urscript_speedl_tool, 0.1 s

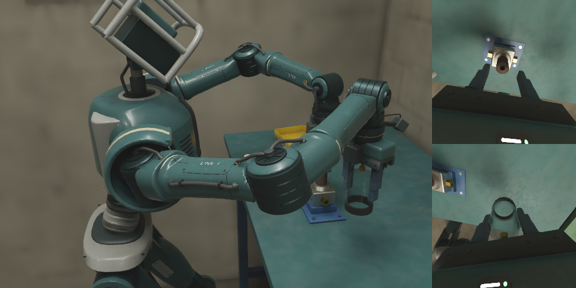R 286 470 762, 1 100 0, 55 -1 -83, 55. L 262 521 989, 0 100 -1, 11 -1 -99, 59. Base. Camera 670, -2 42 91, 100 5 0

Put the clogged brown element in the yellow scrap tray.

speedl(in_tool([0.000, 0.000, 0.000, 0.00, 0.00, 0.00]), a=5) # right
rq_move(150) # right
speedl(in_tool([0.000, -0.008, 0.092, 0.00, 0.00, 0.00]), a=5) # left
rq_move(148) # left
set_base([0.000, 0.000, 0.00])
